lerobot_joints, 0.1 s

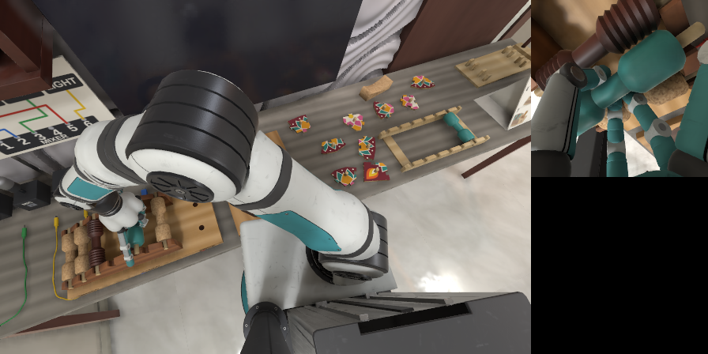R joints -70 35 100 0 45 148, 248 517 146, 1 0 -100, 21 -98 1, 14, tips 0 -29 150, 117 -38 125, 8 0 148, -7 -1 147, -113 -37 129. Torso joints 679. Base. Camera 2 180 843, 43 -7 -90, -16 -99 0
{"j1.pos": -70.2, "j2.pos": 34.5, "j3.pos": 100.1, "j4.pos": -0.5, "j5.pos": 45.4, "j6.pos": 148.3, "grip.pos": 9, "thumb_x.pos": 0.0, "thumb_y.pos": -29.4, "thumb_z.pos": 150.0, "index_x.pos": 116.7, "index_y.pos": -37.8, "index_z.pos": 125.2, "middle_x.pos": 7.6, "middle_y.pos": 0.2, "middle_z.pos": 147.7, "ring_x.pos": -7.4, "ring_y.pos": -0.6, "ring_z.pos": 147.0, "little_x.pos": -112.8, "little_y.pos": -36.6, "little_z.pos": 129.0, "t1.pos": 679.1, "forward.pos": 0.0, "left.pos": 0.0, "turn_left.pos": 0.0}

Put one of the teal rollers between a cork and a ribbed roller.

{"j1.pos": -70.2, "j2.pos": 34.5, "j3.pos": 100.0, "j4.pos": -0.5, "j5.pos": 45.5, "j6.pos": 148.3, "grip.pos": 0, "thumb_x.pos": 0.0, "thumb_y.pos": -6.4, "thumb_z.pos": 141.0, "index_x.pos": 117.1, "index_y.pos": -37.8, "index_z.pos": 124.9, "middle_x.pos": 5.4, "middle_y.pos": -3.2, "middle_z.pos": 146.6, "ring_x.pos": -6.0, "ring_y.pos": -3.8, "ring_z.pos": 146.1, "little_x.pos": -112.1, "little_y.pos": -36.5, "little_z.pos": 128.8, "t1.pos": 679.1, "forward.pos": 0.0, "left.pos": -0.2, "turn_left.pos": 0.0}
